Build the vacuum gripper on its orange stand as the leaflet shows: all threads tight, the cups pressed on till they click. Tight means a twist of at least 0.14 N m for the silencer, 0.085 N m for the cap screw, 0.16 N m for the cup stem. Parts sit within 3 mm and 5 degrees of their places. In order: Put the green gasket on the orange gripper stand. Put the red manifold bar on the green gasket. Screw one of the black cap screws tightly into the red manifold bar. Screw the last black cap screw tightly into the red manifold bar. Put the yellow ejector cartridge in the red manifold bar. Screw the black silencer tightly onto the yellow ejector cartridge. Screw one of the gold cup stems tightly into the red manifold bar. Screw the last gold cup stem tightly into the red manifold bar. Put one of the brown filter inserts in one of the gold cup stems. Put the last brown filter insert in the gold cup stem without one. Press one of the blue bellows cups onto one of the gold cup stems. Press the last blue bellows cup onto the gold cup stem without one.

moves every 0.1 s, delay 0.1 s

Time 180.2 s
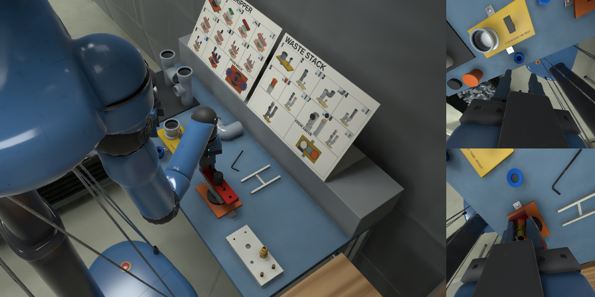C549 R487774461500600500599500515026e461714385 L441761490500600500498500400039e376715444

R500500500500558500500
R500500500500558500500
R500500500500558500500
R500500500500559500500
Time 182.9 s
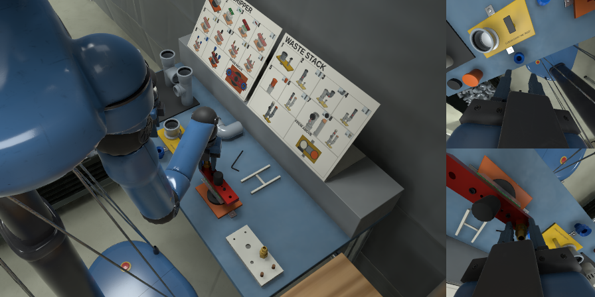C549 R487774461500600500401500510034e461714385 L441761490500600500498500400039e376715444

R500477499500498500500
R501471497500495500500
R506475491500483500500
R510484484500470500505
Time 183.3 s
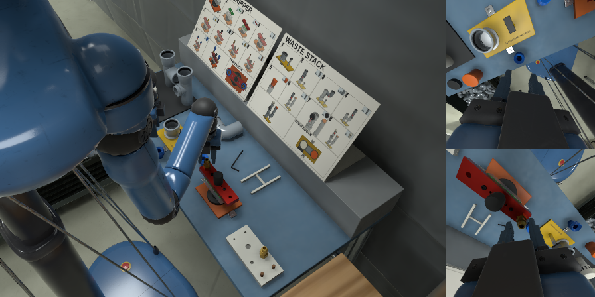C549 R488764460500600501400500503037e461714385 L441761490500600500498500400039e376715444

R515493475499461500497
R520498468499456500500
R523500464500453500500
R524500462500452500500
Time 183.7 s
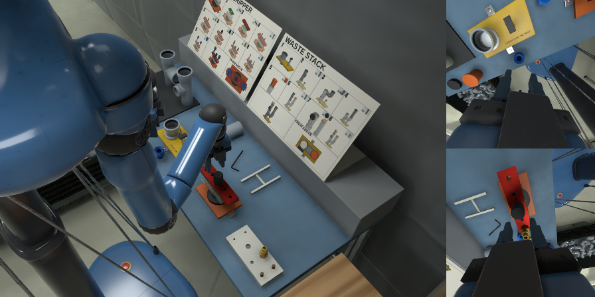C549 R495761449500600500416500445036e460714379 L441761490500600500498500400039e376715444

R523500462499453500500
R522500463499455500500
R523500464500455500500
R523500464500455499500
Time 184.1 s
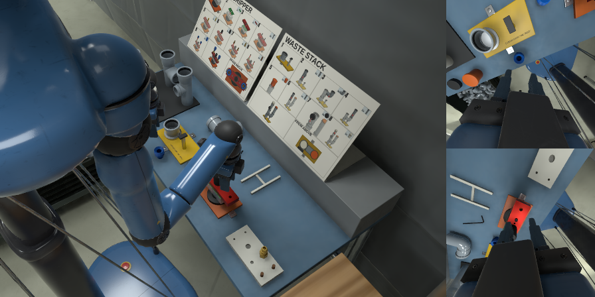C549 R505761432499600500472500404036e457715371 L441761490500600500498500400039e376715444

R523500464500455499500
R523501463499455499500
R523504463499455499500
R523508464499455500500
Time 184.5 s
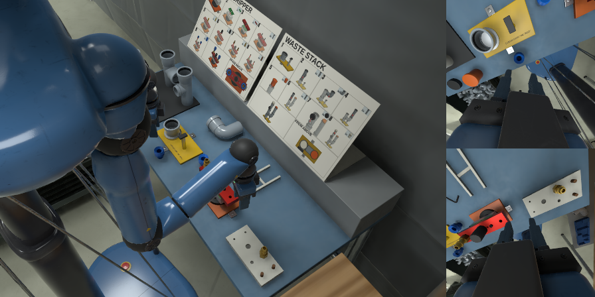C549 R517761414500600501547500412036e453715368 L441761490500600500498500400039e376715444

R523515464499455500500
R524524464500454499500
R522530465500454499500
R520532469499454499500
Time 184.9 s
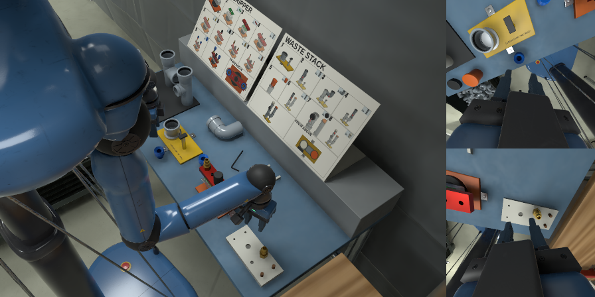C549 R527771398499600501592501462036e453715369 L441761490500600500498500400039e376715444

R516528476499460499500
R511519484499471499500
R506510491500483499500
R502503496500493500500
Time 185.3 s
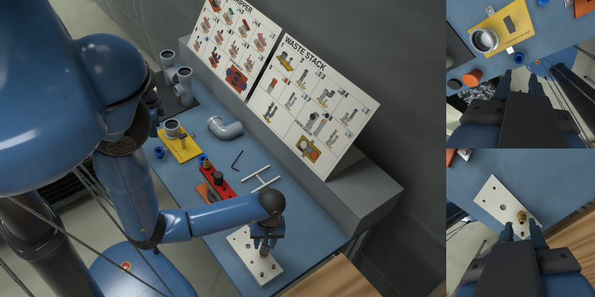C549 R532780391500600501600500507036e455715370 L441761490500600500498500400039e376715444

hold
hold
hold
hold
R500504501
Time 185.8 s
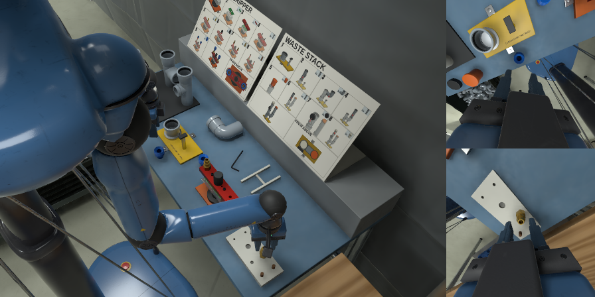C549 R532780390500600500600500508036e455715370 L441761490500600500498500400039e376715444

R500509501
R500514500
R500517500
R500519500
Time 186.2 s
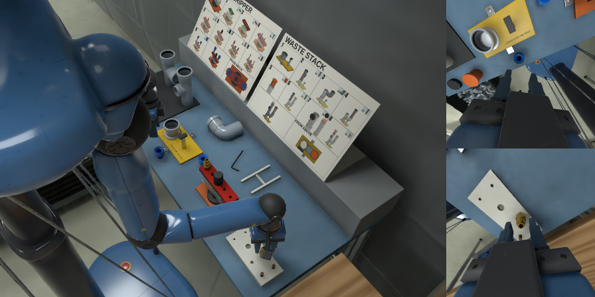C549 R532785390500600500600500508036e455715370 L441761490500600500498500400039e376715444

R500519500
R500515500
R500510500
hold
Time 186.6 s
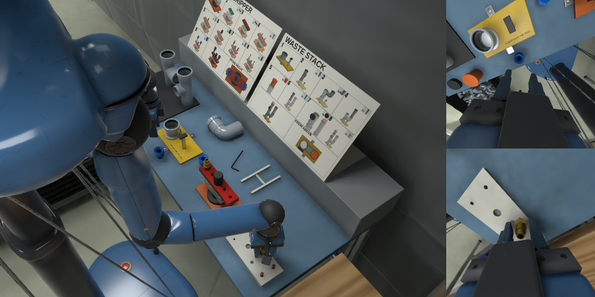C549 R532793391500600500600500508036e457715370 L441761490500600500498500400039e376715444

R500501500
R500500500500500499464
hold
hold
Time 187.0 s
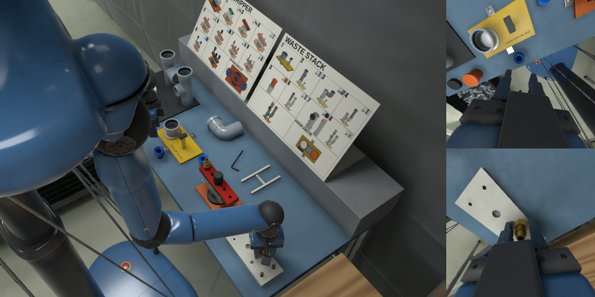C549 R532793391500600500600500508036e457715370 L441761490500600500498500400039e376715444

hold
hold
hold
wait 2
R500493500
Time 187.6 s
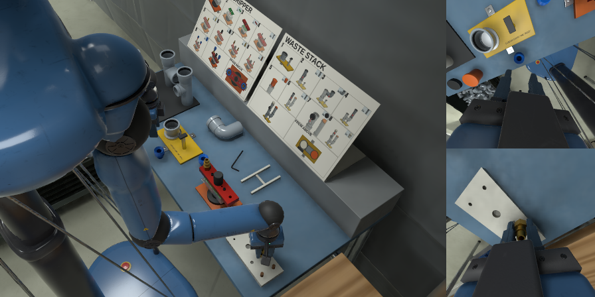C549 R532793391501600500600499508026e457715370 L441761490500600500498500400039e376715444

R499485501500498500500
R497474504500490500500
R494465510500480501500
R489461518500467501500
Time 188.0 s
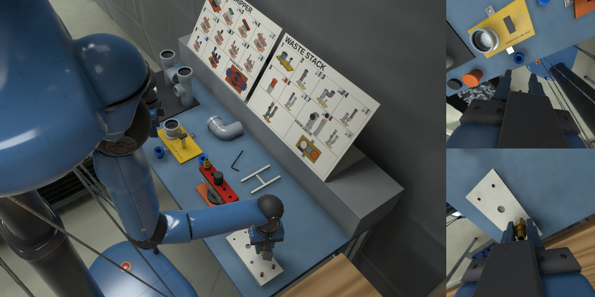C549 R531784392500600500598499519026e455715370 L441761490500600500498500400039e376715444

R484462526500457500500
R480471532500453500500
R478482537500452501500
R477491538500452501500
